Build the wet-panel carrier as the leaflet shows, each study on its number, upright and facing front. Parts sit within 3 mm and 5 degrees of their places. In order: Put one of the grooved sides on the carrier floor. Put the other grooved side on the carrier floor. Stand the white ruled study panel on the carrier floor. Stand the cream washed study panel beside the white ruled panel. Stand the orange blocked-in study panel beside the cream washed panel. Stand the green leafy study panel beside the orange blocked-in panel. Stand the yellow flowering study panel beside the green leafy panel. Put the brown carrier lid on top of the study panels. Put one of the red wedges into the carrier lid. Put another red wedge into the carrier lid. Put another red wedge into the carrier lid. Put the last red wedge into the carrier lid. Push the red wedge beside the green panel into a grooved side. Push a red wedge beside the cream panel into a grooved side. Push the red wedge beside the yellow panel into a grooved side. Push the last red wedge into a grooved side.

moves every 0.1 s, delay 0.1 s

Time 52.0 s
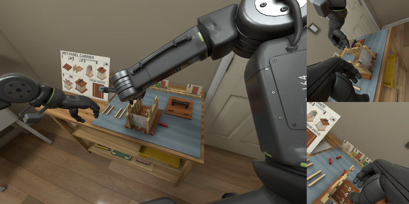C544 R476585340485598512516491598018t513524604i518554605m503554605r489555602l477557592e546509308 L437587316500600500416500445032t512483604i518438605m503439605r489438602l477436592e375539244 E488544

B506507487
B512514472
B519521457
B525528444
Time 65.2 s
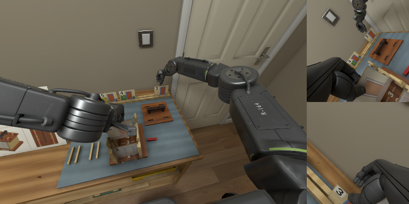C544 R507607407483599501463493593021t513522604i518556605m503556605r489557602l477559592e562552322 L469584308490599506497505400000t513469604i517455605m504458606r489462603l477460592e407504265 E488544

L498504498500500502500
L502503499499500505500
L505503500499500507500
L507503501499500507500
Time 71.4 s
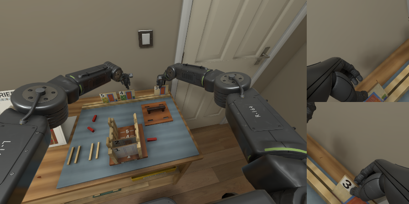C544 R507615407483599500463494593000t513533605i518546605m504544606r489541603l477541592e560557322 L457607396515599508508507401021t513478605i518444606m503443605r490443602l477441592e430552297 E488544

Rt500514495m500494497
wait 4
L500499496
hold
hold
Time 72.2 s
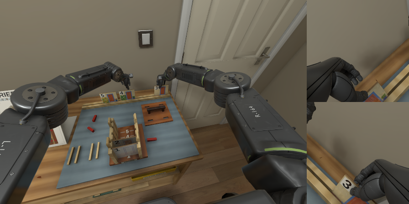C544 R507615407483599500463494593000t513533605i518546605m503543606r489541603l477541592e560557322 L457607395515599508508507401021t513478605i518444606m503443605r490443602l477441592e429552297 E488544

hold
hold
R499490498
R499481497
R498468495e502481500
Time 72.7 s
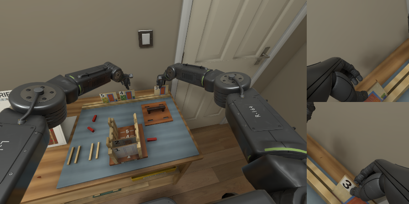C544 R507615407483599499463494593000t513533605i518546605m503543606r489541603l477541592e561556322 L457607395515599508508507401021t513478605i518444606m503443605r490443602l477441592e429552297 E488544

R497461491e505474499
R491457480 L499498497
R485457468
R479460456
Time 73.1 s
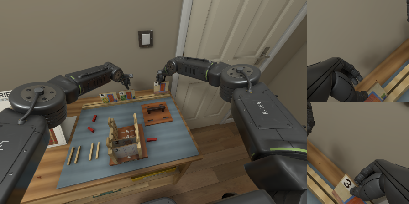C544 R505603403483599500463494593000t513533605i518547605m503543605r489539602l477541592e565546321 L457607395515599508508507401021t513478605i518444606m503443605r490443602l477441592e429552297 E488544

R475464447501500500500
R473467443
R472468441e509464487
R471469440e505467487
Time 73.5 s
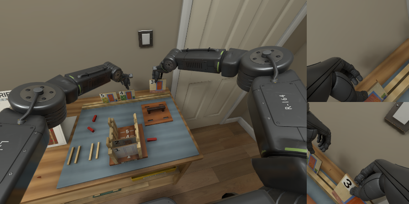C544 R498591388483599501463493593000t513533605i518547605m503543605r489539602l477541592e570533317 L457607395515599508508507401021t513478605i518444606m503443605r490443602l477441592e429552297 E488544

R471469440500499501500e502469488
R471470440t499514495m501494497r500499500e499471488
R471471440 L500499498
R470475438500499500500
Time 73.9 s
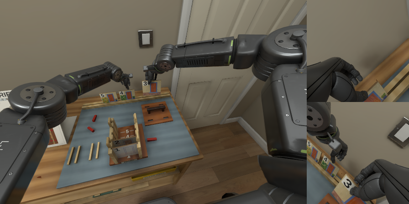C544 R489582369482598502463492593000t513533605i518547605m503543605r489539602l477541592e571523312 L457607395515599508508507401021t513478605i518444606m503443605r490443602l477441592e429552297 E488544

R469480437
R468485436
R468489435e479479494
R468492434501499500500e474478493
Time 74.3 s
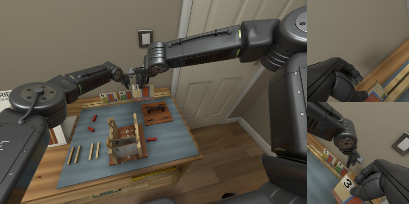C544 R480575350482598502463491592000t513533605i518547605m504543605r489539602l477541592e567516310 L457607395515599508508507401021t513478605i518444606m503443605r490443602l477441592e429552297 E488544

R468493435e470478493
R468493435e467480492
R469494436e464482492
R472503442e463487494
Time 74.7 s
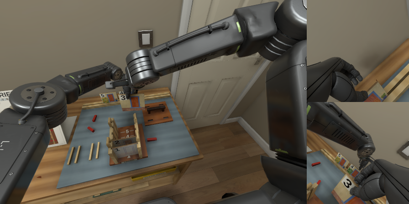C544 R470573329482598503462490592000t513533605i518547605m504543605r489539602l477541592e557508307 L457607395515599508508507401021t513478605i518444606m503443605r490443602l477441592e429552297 E488544

R477513451
R485522466t498513495
R492526481
R497520492
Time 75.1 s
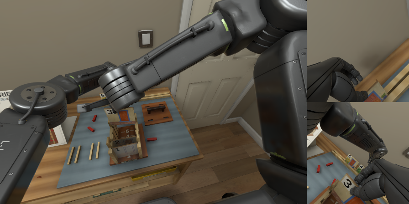C544 R463577315482598503462490592000t513533605i518547605m504543605r489539602l477541592e548507307 L457607395515599508508507401021t513478605i518444606m503443605r490443602l477441592e430552298 E488544

hold
hold
hold
hold
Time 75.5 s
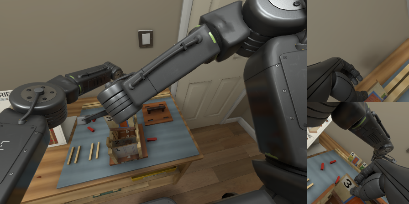C544 R462581314482598503462491592000t513533605i518547605m504543605r489539602l477541592e546509307 L457607395515599508508507401021t513478605i518444606m503443605r490443602l477441592e429552297 E488544

hold
hold
hold
R501499500
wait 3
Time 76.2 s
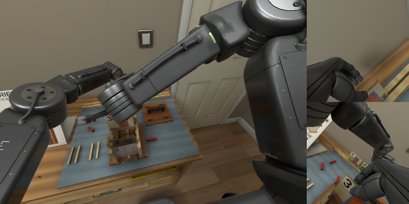C544 R462581314482598503462491592000t513533605i518547605m504543605r489539602l477541592e546509308 L457607395515599508508507401021t513478605i518444606m503443605r490443602l477441592e429552297 E488544

R499501499501498498500
R498501499500496496500
R497502499500494495500
R497502499499493494500
R497502499500492494500
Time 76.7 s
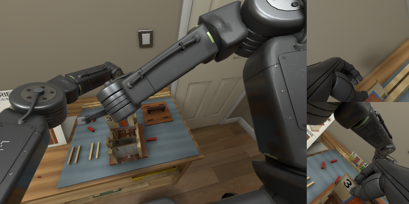C544 R462582314485599502459492591000t513533605i518547605m504543605r489539602l477541592e546509307 L457607395515599508508507401021t513478605i518444606m503443605r490443602l477441592e429552297 E488544

R498502499500493494500
R498505499500495496500e495500500
R499508499
R498508499500499499500
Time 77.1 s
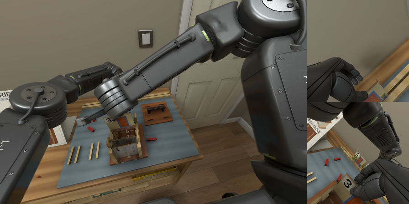C544 R461583314492600501451495587000t513533605i518547605m504543605r489539602l477541592e544509307 L457607395515599508508507401021t513478605i518444606m503443605r490443602l477441592e429552297 E488544

R497506498
R499503499499500502500
R502502499499500505500
R506501500498500507500t497513495i500493497m500493496
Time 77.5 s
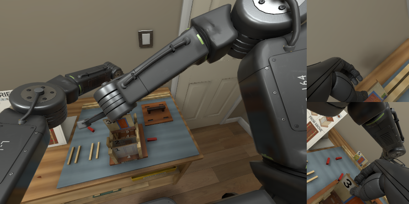C544 R461585314492600500451496587000t513533605i518547605m504543605r489539602l477541592e544510308 L457607395515599508508507401021t513478605i518444606m503443605r490443602l477441592e430552297 E488544

R508502500499500507500
R507504500499500505500
R505507500
R503507499
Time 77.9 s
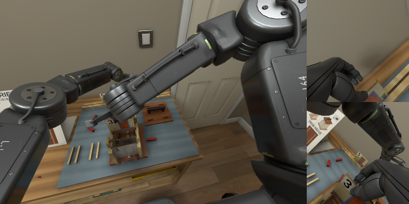C544 R462586314485599499451493587000t513533605i518546605m502542605r489539602l477541592e547512310 L457607395515599508508507401021t513478605i518444606m503443605r490443602l477441592e429552297 E488544

hold
hold
hold
R500499499
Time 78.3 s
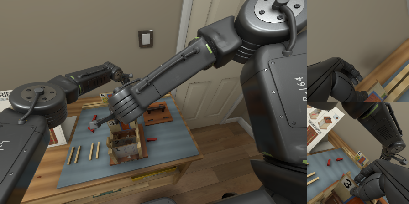C544 R463588314484599499451493587000t513533605i518546605m502542605r489539602l477541592e548513311 L457607395515599508508507401021t513478605i518444606m503443605r490443602l477441592e429552297 E488544

hold
R500503499
R500510499
R500519499
R500527499e490516509
R500533499e489523512
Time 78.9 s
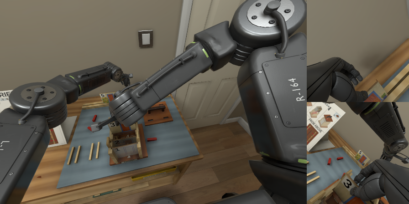C544 R463593314484599499451494587000t513533605i518546605m502542605r489539602l477541592e546516312 L457607395515599508508507401021t513478605i518444606m503443605r490443602l477441592e429552297 E488544

R500536499500501500500e492532516
R500536499e495541518
R500535499e498545518
R500530499e500540515
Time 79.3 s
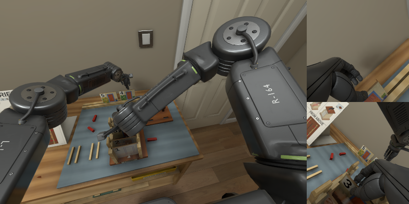C544 R463604314484599498452494587000t513533605i518546605m502542605r489539602l477541592e544527317 L457607395515599508508507401021t513478605i518444606m503443605r490443602l477441592e430552297 E488544

R500523499
R500515498t499507498i499497499m501496498
R500507498500500500500t499500500i500499500m500499500r500499500
Rt500499500i500501500m500501500r500501500l500501500
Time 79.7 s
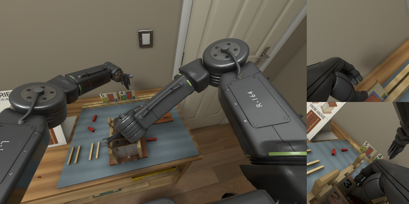C544 R462611314484599498452494587000t513532605i518547605m502543605r489539602l477541592e543535320 L457607395515599508508507401021t513478605i518444606m503443605r490443602l477441592e429552297 E488544

R501500499t500499500i501502500m500502500r500502500l500502500
Rt500499500i500503500m500503500r500503500l500503500
Rt500498500i500503500m500503500r500504500l500504500
Rt500492499i500508500m500510500r499515501l500512500
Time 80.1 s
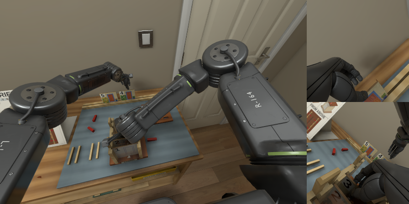C544 R463611314484599498452494587005t513530605i518550605m502545605r489542602l477544592e543535320 L457607395515599508508507401021t513478605i518444606m503443605r490443602l477441592e429552297 E488544

Rt500493499i500506500r500512500
Rt500495499i500504500m501507500l500508500
Ri499500500m501503500r501504499l500505500
hold
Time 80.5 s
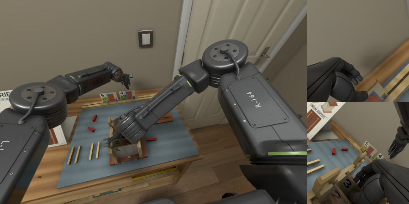C544 R463611314484599498452494587018t513524604i518555605m503554605r489554602l476554592e543535320 L457607395515599508508507401021t513478605i518444606m503443605r490443602l477441592e429552297 E488544

Ri500499500
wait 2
R499490500 L501508498
R500480502 L501516498
R503467508500501499500 L501523498
